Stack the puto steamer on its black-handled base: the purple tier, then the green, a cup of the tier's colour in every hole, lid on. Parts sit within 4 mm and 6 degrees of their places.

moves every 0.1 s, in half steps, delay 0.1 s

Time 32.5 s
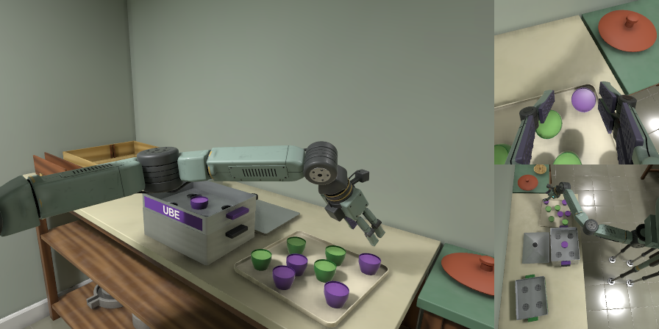C515 R576590432556576533550500413064e453553428

R504530502
R501512501
hold
hold
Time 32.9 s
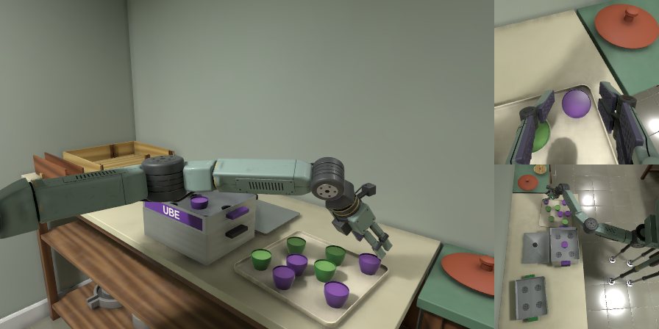C515 R579597431557575532549500413064e455557426

hold
hold
R500512500
R499524499
R500536500
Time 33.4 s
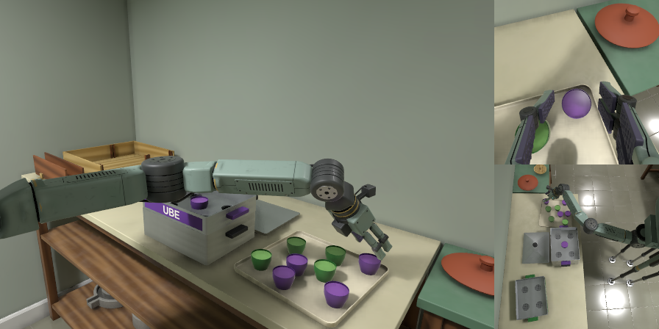C515 R579598431557575532549500413064e455557426

R500538500
R500536500
R500528500
R500516500
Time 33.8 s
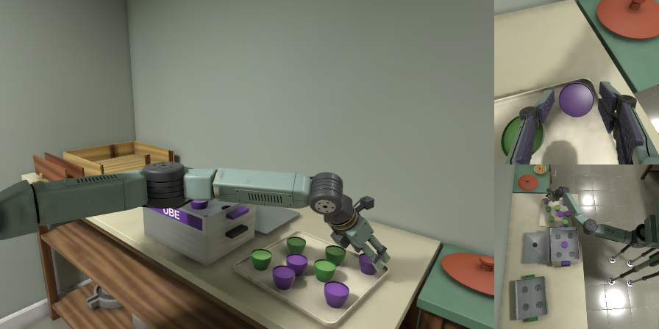C515 R579606431557575532549500413064e454561426

hold
hold
R500500500500500500486
hold
hold
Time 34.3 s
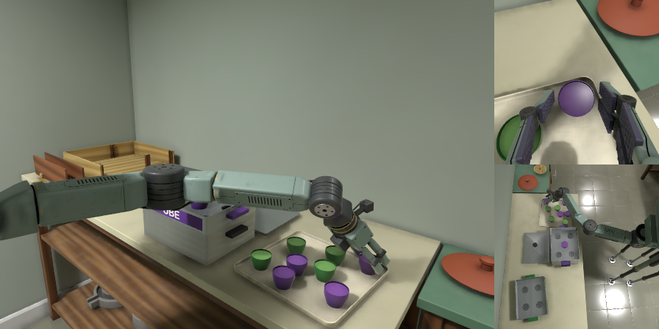C515 R579607431557575532549500413062e454562426

hold
hold
R500500500500500500496
hold
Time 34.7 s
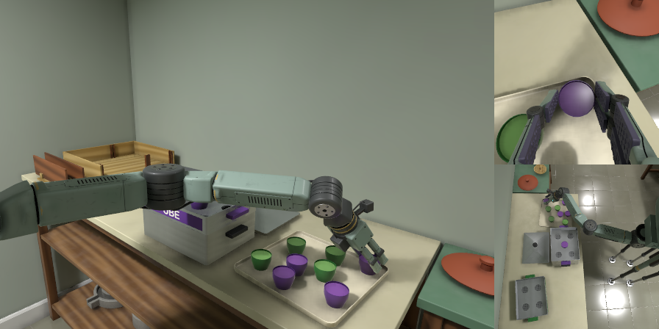C515 R579607431557575532549500413052e454562426

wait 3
R499482501
R496462501
R483438508
R465428515500498500500
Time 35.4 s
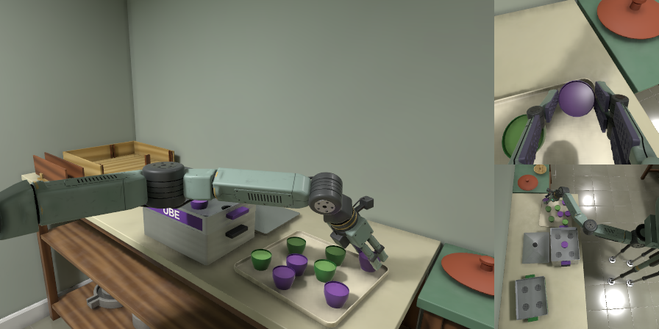C515 R578602431557575532549500413052e453559428

R442428528
R424436536499496501500
R413448541499496501500
R409458542499496501500
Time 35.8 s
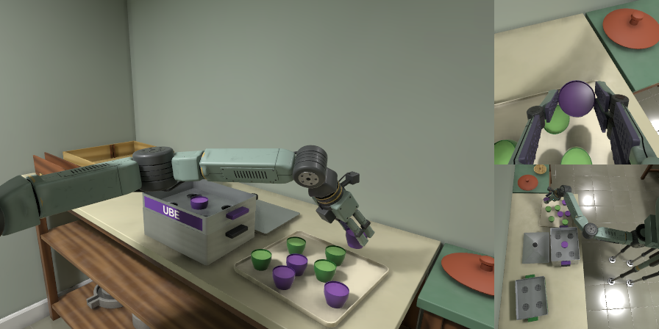C515 R565588437557575533551499414052e441552441

R409464542501494501500
R406466545500494503500
R406468545499494501500
R406466545499494501500
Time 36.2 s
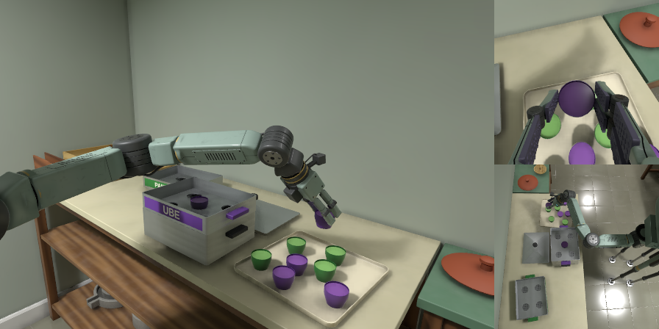C515 R549581444556575535554500416052e429549450

R406468545501494501500e422492538
R407468543500494500500
R407470543499492501500
R406468545499492501500
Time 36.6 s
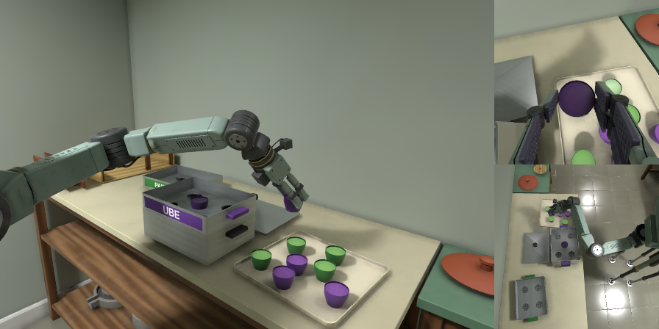C515 R527573454554575538557500418052e408546460

R406466545
R406468545499494501500
R404470546
R403474544501494501500
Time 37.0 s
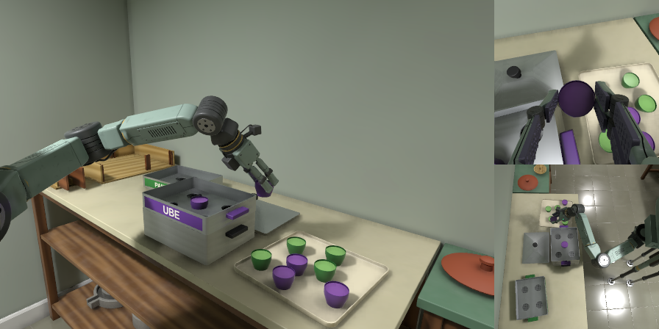C515 R510568462553575539560499420052e394545463

R407490543
R417508540500496500500
R448526526
R475534511499498501500
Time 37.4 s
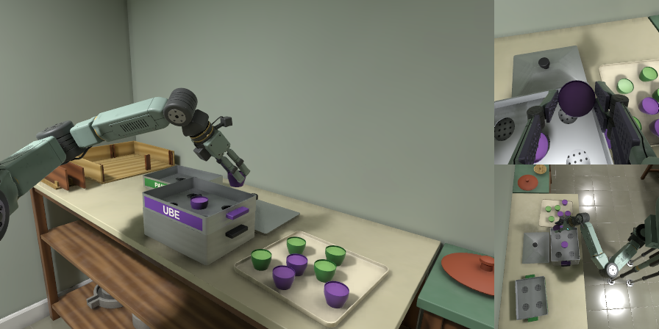C515 R491565471552575541563500422052e376546464

R496524501
hold
hold
R500500500
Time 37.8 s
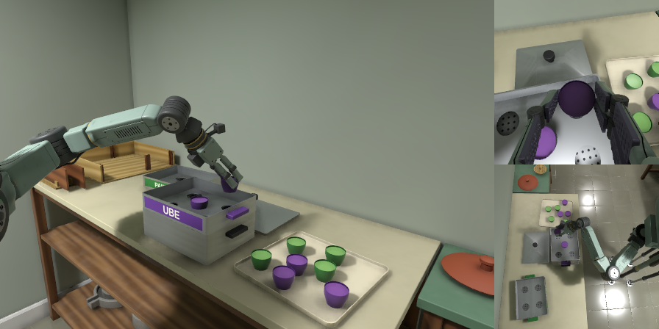C515 R488570472551576541563500423052e372549464

R500502500
R500514500
R500530500
R500548500
R500558500
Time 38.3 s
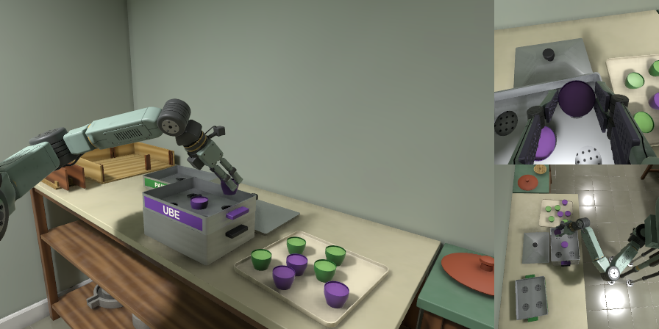C515 R488574472551576541563500423052e371552464

R500554500
R500542500
R499530499
R499524499500500500512
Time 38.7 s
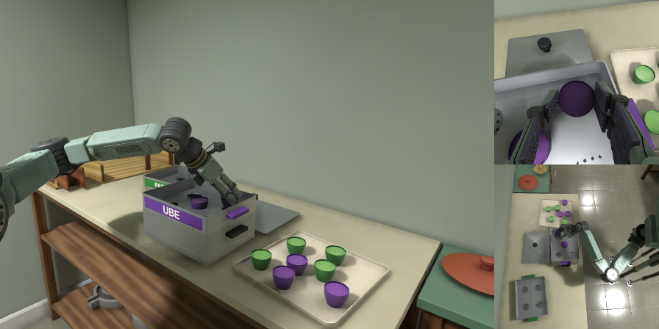C515 R488584472551576541563500423052e370557465

R500514500
hold
hold
hold
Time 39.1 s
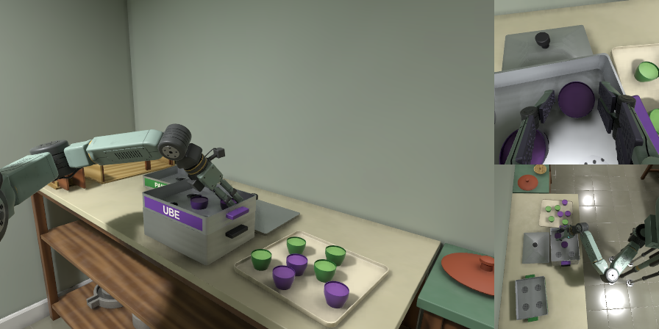C515 R488587472551575541563500423064e370558465

hold
R500484500
R501464499
R506436495
R513422488
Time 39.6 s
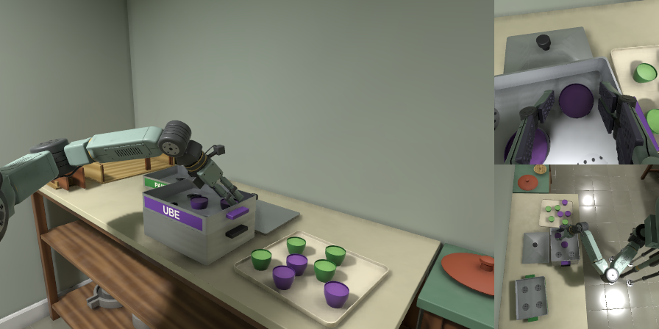C515 R488582472551576541563500423064e371555465

R534430466500502500500
R555454445499504501500
R570492431500506503500
R573520429500508503500
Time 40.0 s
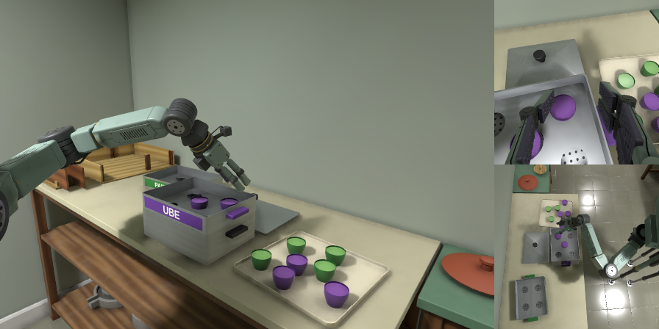C515 R494570466551576540562500422064e379548464

R573540429499510501500
R572546430499510501500
R569548430499508501500
R569548430499510501500
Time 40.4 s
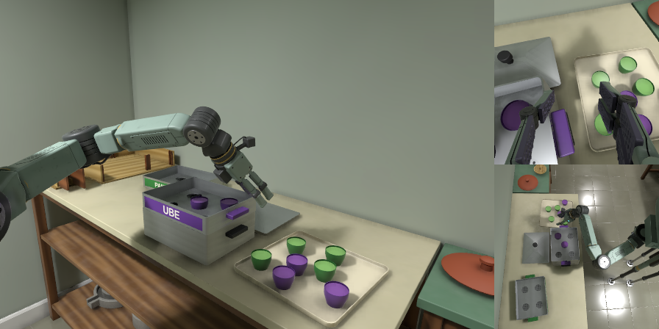C515 R511578449552577536557500418064e400548462

R567548431499510501500
R567550431499508501500
R563550438499506501500
R557552444499506501500
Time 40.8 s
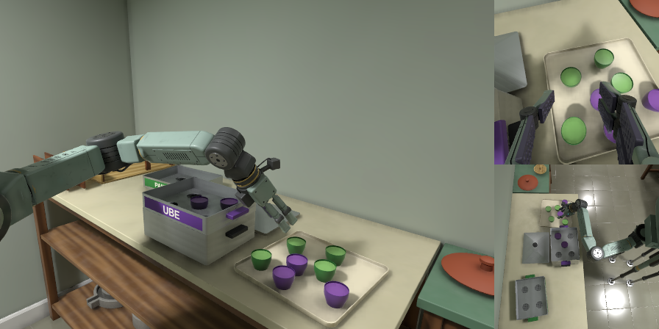C515 R524586437553578533552500415064e412551459

R539548462500506500500
R519538480
R506520495
hold
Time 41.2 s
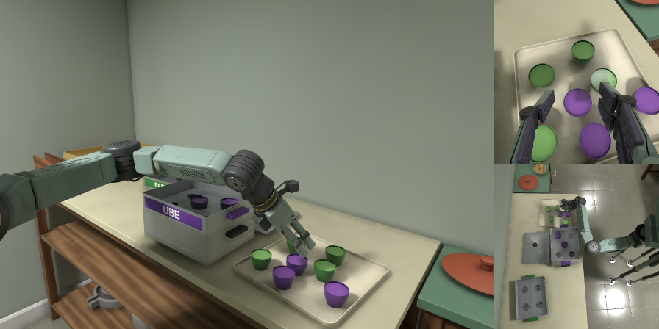C515 R532596428553579531549501413064e422555455

R500500500
hold
R500502500
R500512500
R499522501
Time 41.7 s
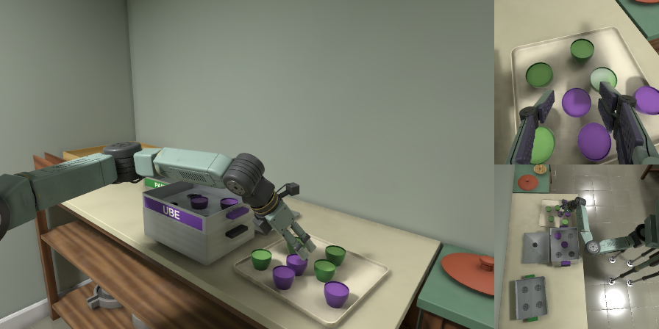C515 R533597428554579531549500413064e422556455

R499534501
R500538500
R500538500
R500528500
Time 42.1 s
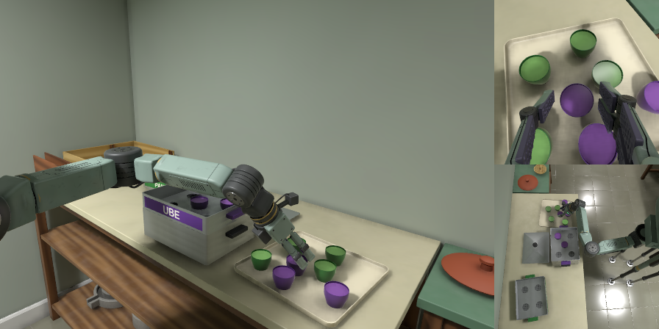C515 R532604428554579531549500413064e422559455

R500514500
hold
hold
R500500500499500501486
hold
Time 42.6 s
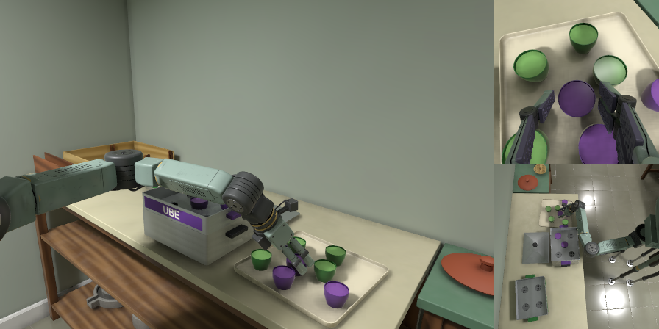C515 R532607428554579531549500413064e422561455

hold
hold
hold
R500500500500500500496
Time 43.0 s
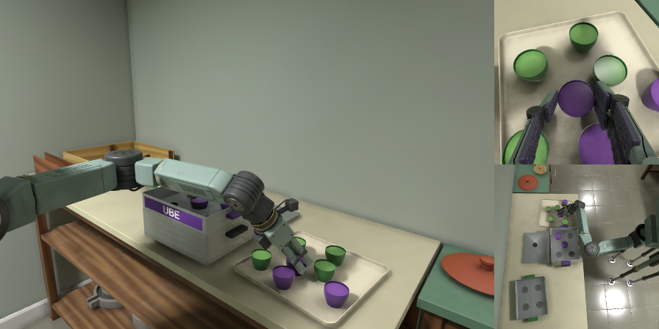C515 R532607428553579530549500413052e422561455

hold
hold
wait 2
R500484500
R500462500
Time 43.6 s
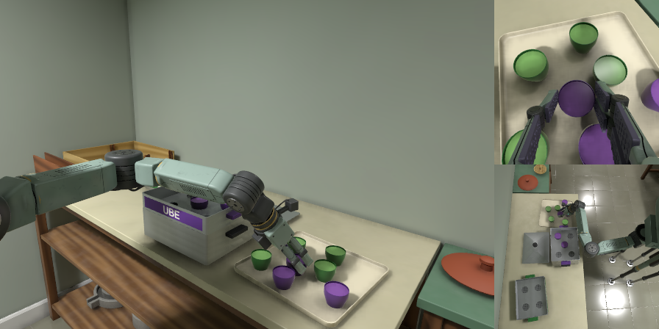C515 R532607428553579530549500413052e422561455

R500434500
R499414501
R493402507
R485396513501498499500
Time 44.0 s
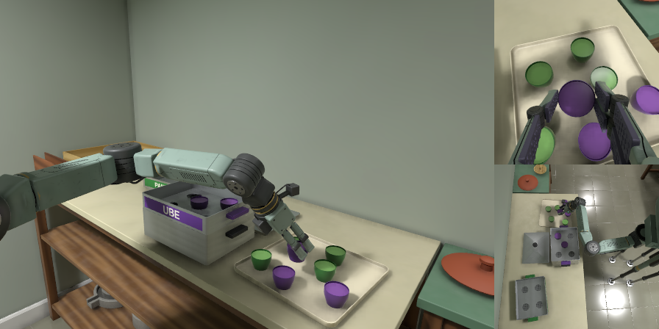C515 R532595428553579530549500413052e422555455

R472404525500494500500
R457412542500492500500
R443436554500490500500
R431454564500490500500
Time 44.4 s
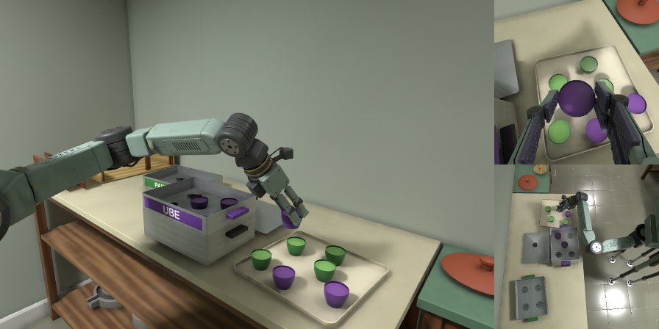C515 R527575433552579532552500415052e417545456

R424474568500490500500
R420486572500490500500
R421492574500488500500
R421496574500488500500
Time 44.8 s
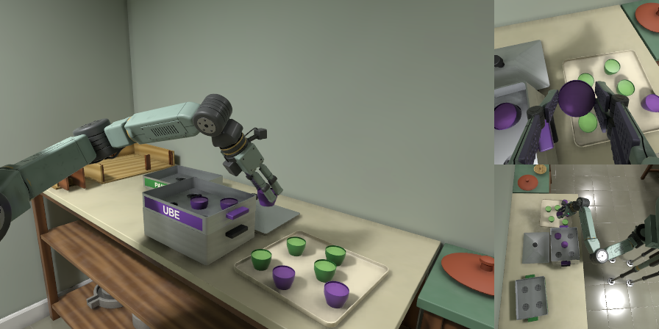C515 R512568447551579535558500418052e401543461

R420496572500488500500
R420496572501486501500e422514509
R420494572500486503500
R421496574500488503500
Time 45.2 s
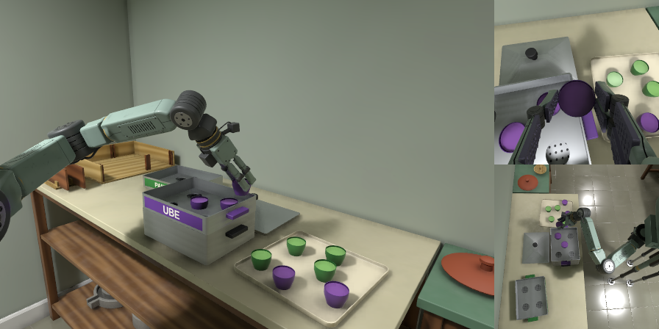C515 R495567462548578540565499424052e383545464

R421496571500490500500
R420496572500488500500
R421496571500490500500
R421498574500490500500
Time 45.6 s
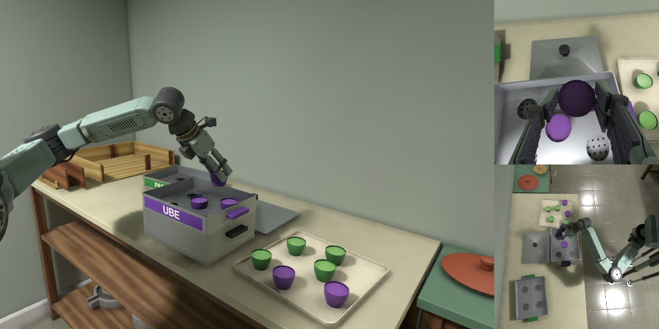C515 R478566477544579543571500429052e367548463

R424502571500490500500
R430508563501492501500
R451518544
R472524525500498500500
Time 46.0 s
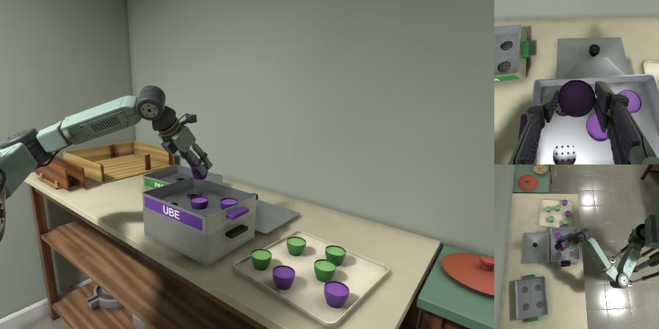C515 R462567492541579546575500434052e353551461

R490516509500498500500
hold
hold
hold
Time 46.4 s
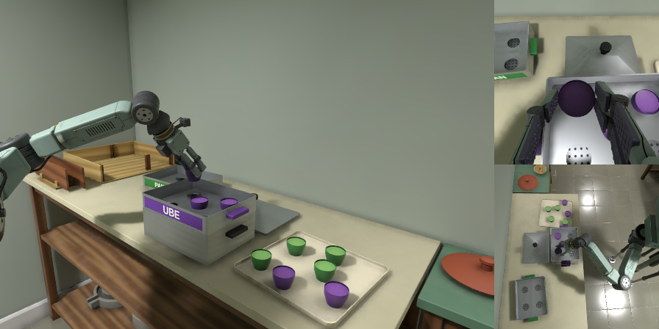C515 R459570495540579547576500435052e350554460

R500500500
R500508500
R500522500
R500540500
R500554500
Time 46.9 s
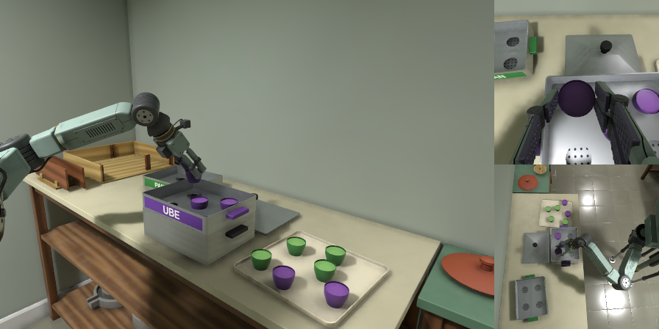C515 R459572495540579547576500435052e350555460

R500558500
R500546500
R500534500
R499528499
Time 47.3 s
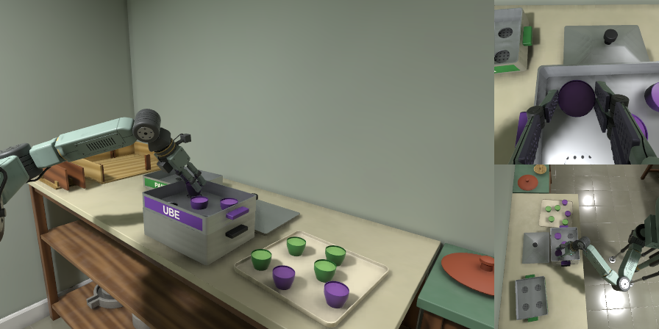C515 R459583495540579547576500435052e348561459

R500520500500500500512
hold
hold
hold
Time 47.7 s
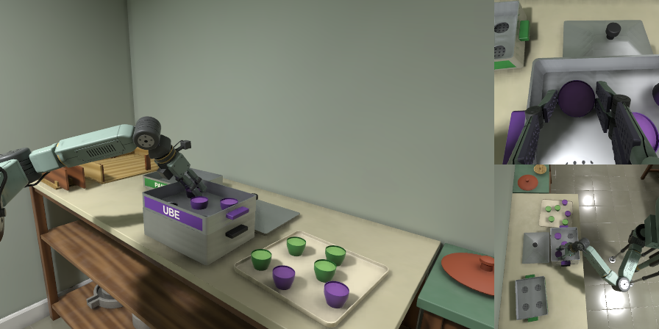C515 R459587495540579547576500435058e347563459

hold
hold
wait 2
R500482500
R503460497
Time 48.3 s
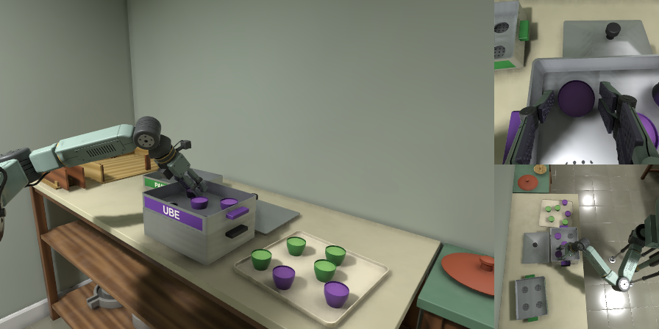C515 R459587495540579547576500435064e348563459

R514432485
R527420470500502500500
R549434450499504501500
R567460431499506501500
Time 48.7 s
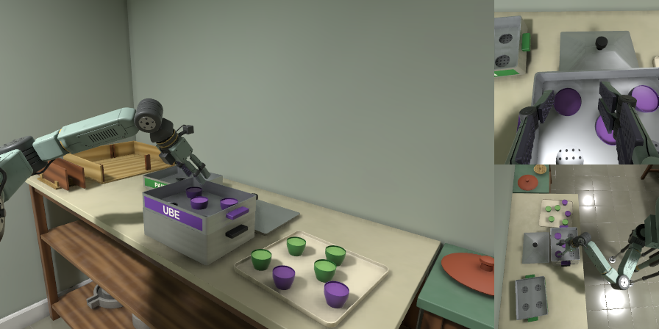C515 R463573491541579546575500434064e351556460

R581486419499506501500
R581502416499508501500
R582510415499508501500e586492512
R582512415497508503500
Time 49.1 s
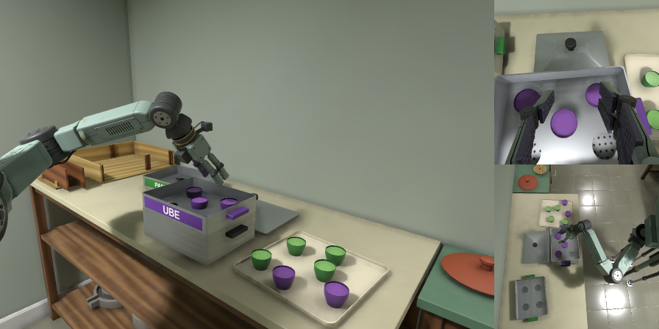C515 R479570474542580543572500431064e366549463

R579514418497508503500
R582514415497510503500
R579514418499510501500
R581514416499512501500
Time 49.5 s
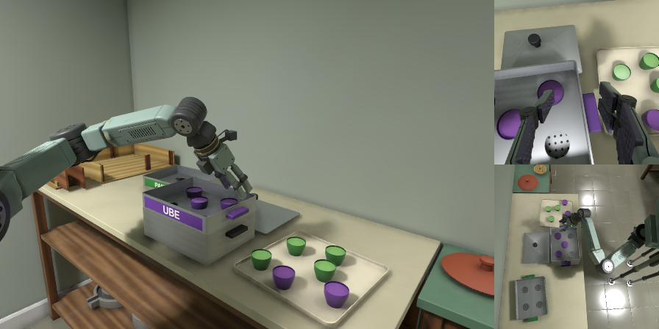C515 R496573457542582539568500426064e385547464

R580514415497512503500
R581514416497510503500
R579512418499510501500
R581512416499510501500
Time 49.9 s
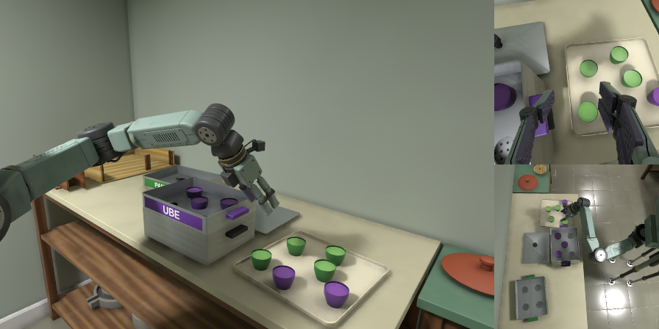C515 R513576440543583535562500422064e405545460

R578512419497510503500
R579514418496510501500
R580514415497510500500
R579518418499510501500
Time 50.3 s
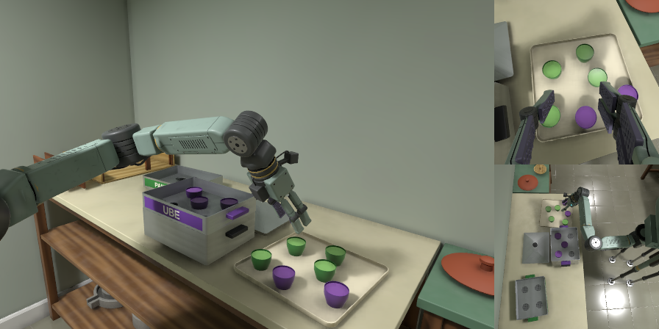C515 R529579422544585530557500418064e424544452

R581524416499510501500
R576534420499508501500
R564552434500506500500
R551568449500506500500
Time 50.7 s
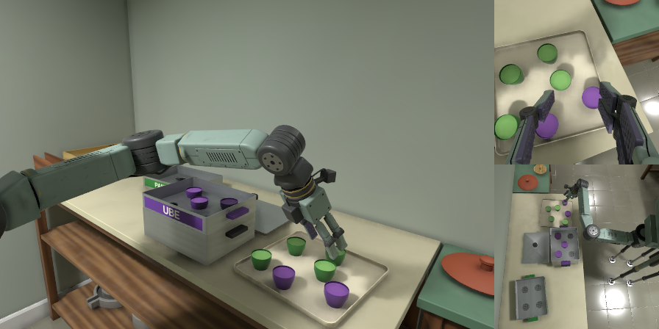C515 R545584406544586527552500414064e441545439

R528568472e524542481
R510552491499504499500
R500528500
hold
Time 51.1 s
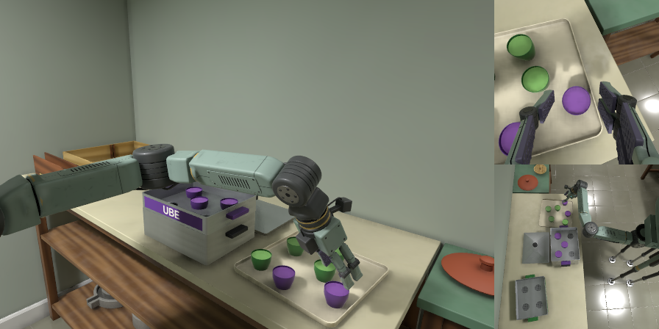C515 R550597400545586525549500413064e448552434

hold
hold
R499510501
R499524501
R499536501
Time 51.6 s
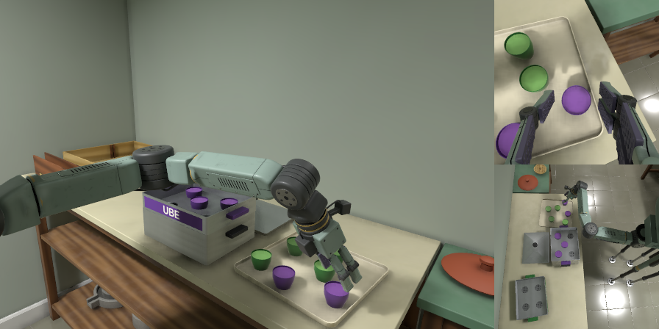C515 R550598400545586525549500413064e447553434

R500540500
R500536500
R500528500
R500514500
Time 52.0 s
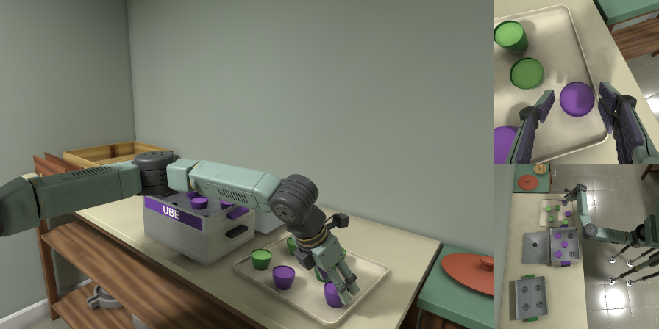C515 R550605400545586525549500413064e447557435

hold
hold
R499500499500500500485
hold
hold
